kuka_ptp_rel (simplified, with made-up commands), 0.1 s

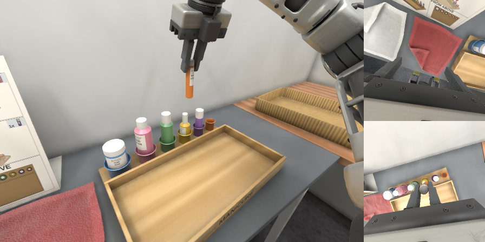R joints 121 53 -82 96 -81 106 -135, 457 -270 239, 35 0 -94, -2 -100 -1, 19. L joints 130 45 -91 112 -53 104 -100, 327 164 200, 0 0 -100, 16 -99 0, 110. Torso joints 228. Base. Head -31 31. Camera 118 -46 325, 74 -44 -51, -51 -86 0

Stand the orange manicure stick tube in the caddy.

R: PTP_REL {A1 0.18, A2 2.42, A3 -1.46, A4 -0.95, A5 -0.66, A6 -0.94, A7 -3.60}
R: GRIP(16.2)
